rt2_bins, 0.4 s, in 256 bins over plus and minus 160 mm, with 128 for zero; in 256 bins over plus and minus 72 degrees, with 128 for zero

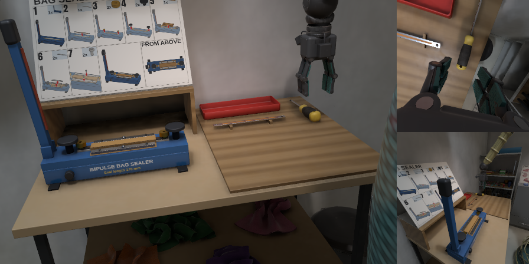R 561 -526 110, 0 0 -100, -62 -79 0, 60. Base. Camera 80 422 435, 66 -64 -40, -72 -69 -7

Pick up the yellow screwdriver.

0 131 126 122 128 128 128 125 128 128 128
